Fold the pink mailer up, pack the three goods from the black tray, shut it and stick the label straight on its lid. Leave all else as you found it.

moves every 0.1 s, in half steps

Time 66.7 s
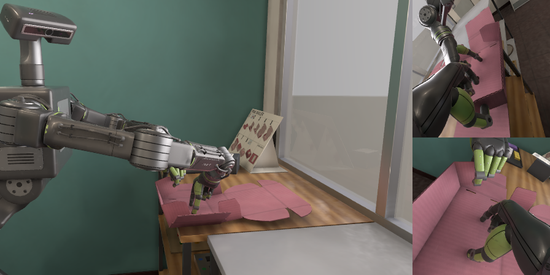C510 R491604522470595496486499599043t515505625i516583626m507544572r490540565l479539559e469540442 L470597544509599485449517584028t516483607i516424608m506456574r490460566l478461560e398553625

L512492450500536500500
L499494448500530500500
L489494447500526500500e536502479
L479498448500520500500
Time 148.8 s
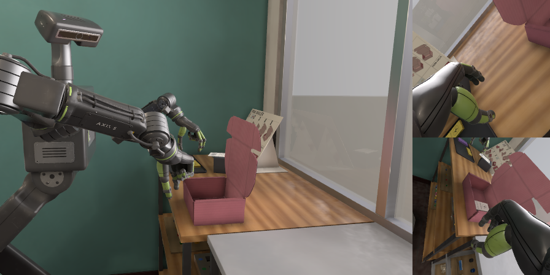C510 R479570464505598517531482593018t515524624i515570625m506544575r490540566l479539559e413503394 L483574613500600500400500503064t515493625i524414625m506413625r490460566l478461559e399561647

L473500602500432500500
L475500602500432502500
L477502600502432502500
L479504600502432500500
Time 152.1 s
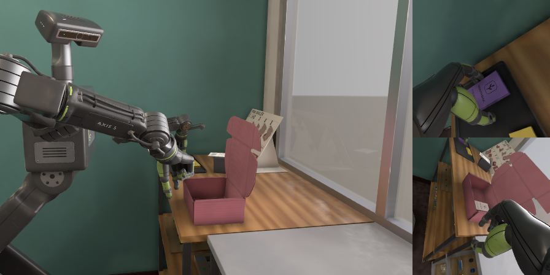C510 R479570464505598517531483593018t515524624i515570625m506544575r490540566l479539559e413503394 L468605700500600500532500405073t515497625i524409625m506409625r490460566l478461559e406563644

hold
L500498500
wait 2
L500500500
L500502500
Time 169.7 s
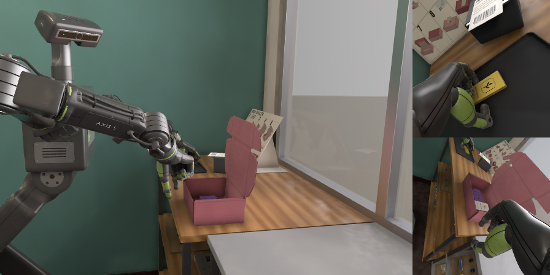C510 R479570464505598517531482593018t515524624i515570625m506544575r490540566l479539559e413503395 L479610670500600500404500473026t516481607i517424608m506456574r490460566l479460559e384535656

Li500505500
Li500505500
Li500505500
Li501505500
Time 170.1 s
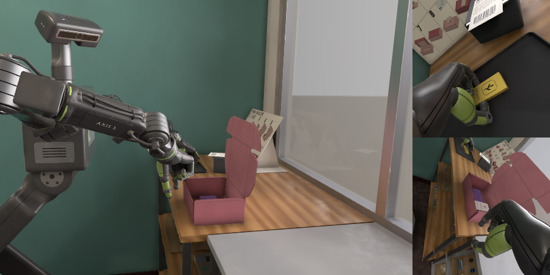C510 R479570464505598517531482593018t515524624i515570625m506544575r490540566l479539559e413503395 L479610670500600500404500473020t517478607i517430608m506456574r490460566l479460559e384535656

Lt499501499i500501499r500499499
Lt500498498i501503498m500500497r500500498l500500498
L500496498t500494498i501505498r500500497
L498478498m500500497r500500497l501500497
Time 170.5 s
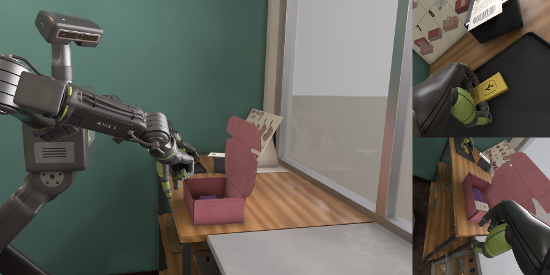C510 R479570464505598517531483593018t515524624i515570625m506544575r490540566l479539559e413503395 L479609670500600500404500473019t517477606i517430607m506456571r490460564l479460558e384535656

L498454498t501493499i501507499m500500497r500500497
L493418495m500500497r500500497l501499498
L488392485i501508498m500500497r500500497l500500498
L494398452500502500500t500493498m500500497r500500497l500500498
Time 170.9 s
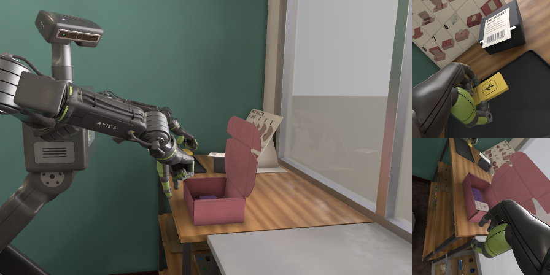C510 R479570464505598517531483593018t515524624i515570625m506544575r490540566l479539559e413503395 L477591667501600500404501473019t517477607i517431608m506456568r491460561l479460555e379531656

L507424414
L518452391m501500497r500499497l500499498
L525474380498502500500e531496502
L524484376m500500497l500499498e545498502
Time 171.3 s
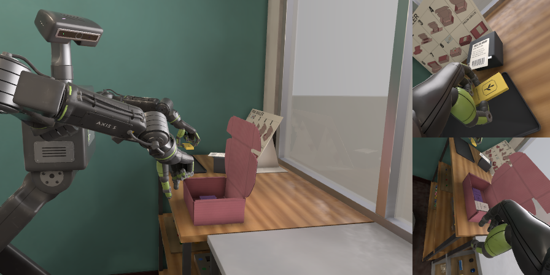C510 R479570464505598517531483593018t515524624i515570625m506544575r490540566l479539559e413503394 L480581643501600500403501475018t517477607i517431608m507456565r491459558l479459553e380529656

L524486376500502502500e557500501
L524486376500502502500m500499498r499499499l500499498
L524484376498504500500
L524484376
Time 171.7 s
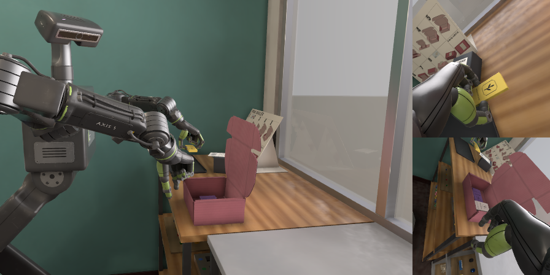C510 R479570464505598517531483593018t515524624i515570625m506544575r490540566l479539559e413503395 L484579619500600500403500476019t517477607i517431608m507456563r490459557l478458551e395530655

L524486376r500498499
L524488378500502500500e603500468
L526490378e607498458
L531496379500504500500e610502445
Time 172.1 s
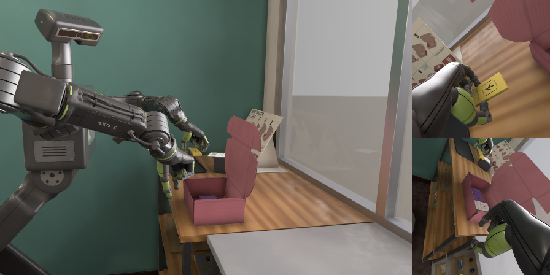C510 R479570464505598517531483593018t515524624i515570625m506544575r490540566l479539559e413503394 L489576592500600500403500477019t517477607i517431608m507455562r490457556l478458551e417531648

L534508378e610506433
L539516384500502500500e603510424
L541520386500504500500e594514415
L541524386e586514406
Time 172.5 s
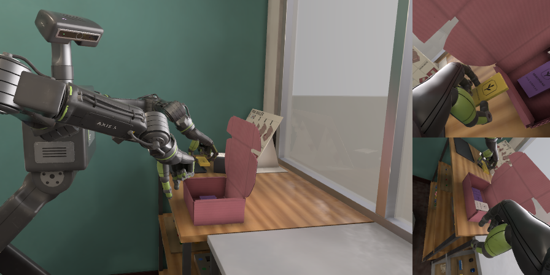C510 R480570464505598517531483593018t515524624i515570625m506544575r490540566l479539559e413503395 L498580562499600501402499480019t517477607i517431608m507455562r490457556l478458551e440533631

L539524386e574514406
L533516383498502498500e565514399
L524510390e553510400
L512504434500500498500
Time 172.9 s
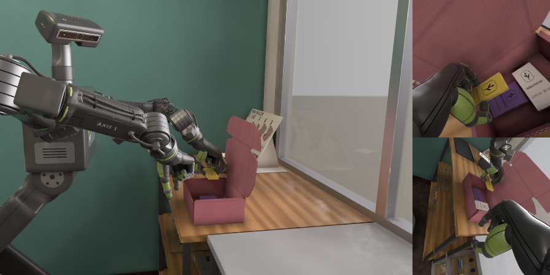C510 R480571464505598517531483593018t515524624i515570625m506544575r490540566l479539559e413503395 L504584540499600500402499481019t517477607i517431608m507455562r490457556l478458551e454535609

L501498480
L498498502
hold
L498504502
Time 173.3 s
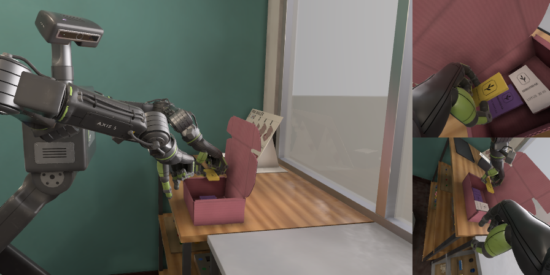C510 R479570464505598517531483593018t515524624i515570625m506544575r490540566l479539559e413503395 L505584537500600500402500481019t517477607i517431608m507455562r490457556l478458551e455536606

L498540500
L498578500
L496584503
L496566503e495532495
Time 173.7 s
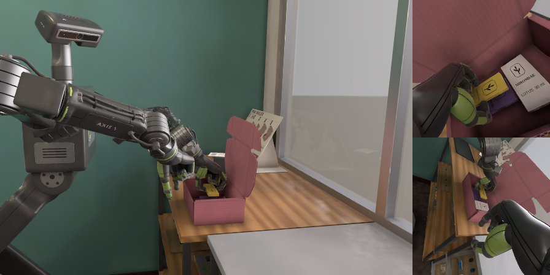C510 R480570464505598517531482593018t515524624i515570625m506544575r490540566l479539559e413503395 L504600537500600500402500481019t517477607i517431608m507455562r490457556l478458551e454543606

L498546502e497518494
L498532502
L498516500
hold
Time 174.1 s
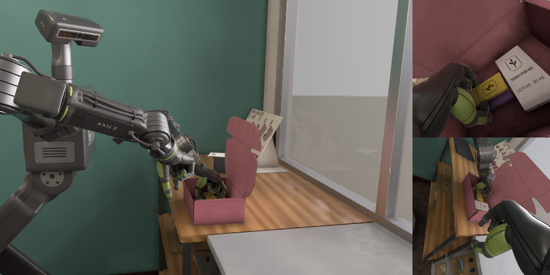C510 R480570464505598517531482593018t515524624i515570625m506544575r490540566l479539559e413503395 L505606537500600500402500481019t517477607i517431608m507455562r490457556l478458551e453547605

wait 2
L498496502
hold
L497496504
L497496504
hold
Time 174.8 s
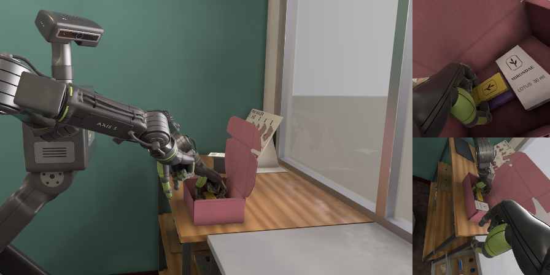C510 R480570464505598517531482593018t515524624i515570625m506544575r490540566l479539559e413503395 L504605537500600500402500481019t517477607i517431608m507455562r490457556l478458551e453547605

hold
Lt501495499i501506498
Lt500498499i500502499
Lt500501500i500499500
Lt499504500i499497500
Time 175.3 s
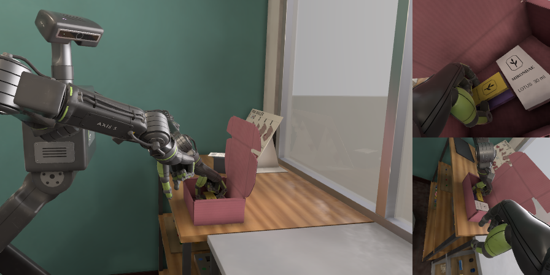C510 R480570464505598517531482593018t515524624i515570625m506544575r490540566l479539559e413503395 L504605537500600500402500481020t517477607i517430608m507455562r490457556l478458551e453547605

Lt499506501i500495500
Lt499505500
Lt500501500i500497500m500501504r500501502l500501501
Lt500499499m500502507r500502506l500502505
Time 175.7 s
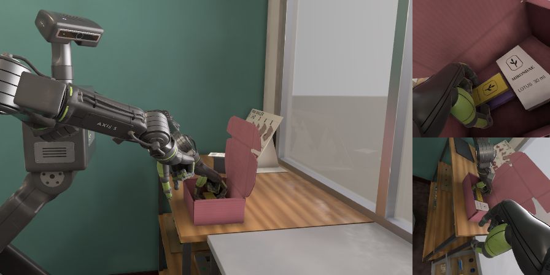C510 R479570464505598517531482593018t515524624i515570625m506544575r490540566l479539559e413503395 L504605537500600500402500481028t516483607i517425608m507455562r490457556l478458551e453547605

Lm500502507r500501504l500502504
Li500500499m500500506r500503504l501501506
Lm499499505r500502504l501501504
Ll501501504
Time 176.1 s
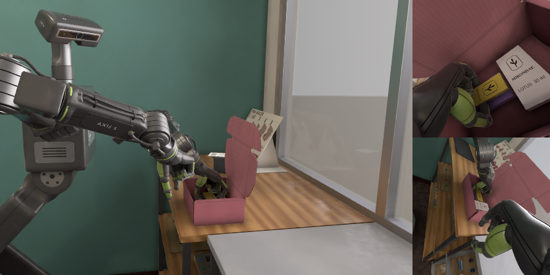C510 R479570464505598517531482593018t515524624i515570625m506544575r490540566l479539559e413503395 L504605537500600500402500481026t517482607i517425607m507457572r490460562l479461557e453547605

Ll500500502
Lm500500501r500500502
hold
Lr500499501
L498500500r500499501
hold
